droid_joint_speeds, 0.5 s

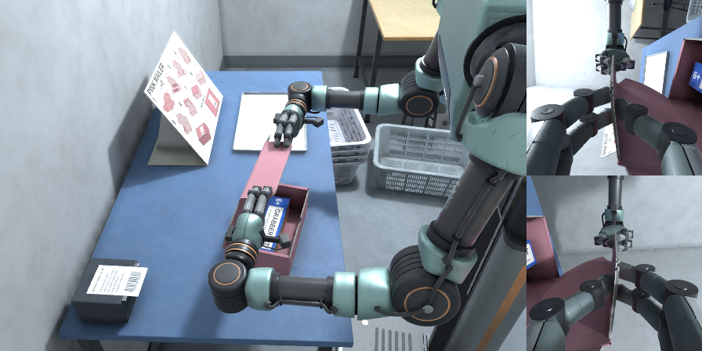R joints 3 10 84 101 -89 -93, 436 -73 234, 3 100 0, 1 0 100, 0, tips 0 -7 144, 12 9 146, -12 5 145. L joints 7 15 78 104 -95 -95, 442 110 234, -3 -100 0, -1 0 -100, 0, tips 0 7 145, 12 -9 146, -12 -5 147. Torso joints 828. Base. Camera 278 776 877, 18 -74 -65, -98 -22 -2

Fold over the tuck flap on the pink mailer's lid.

[0.08, -0.04, -0.28, -0.04, -0.04, -1.66, 1.00, 0.000, 0.000, 0.000, 0.000, -0.003, -0.001, 0.000, 0.001, 0.002, 0.09, -0.06, -0.31, -0.08, -0.06, -1.68, 1.00, 0.000, 0.000, 0.000, 0.000, 0.000, 0.000, 0.000, 0.000, 0.000, 0.000, 0.000, 0.000, 0.000]
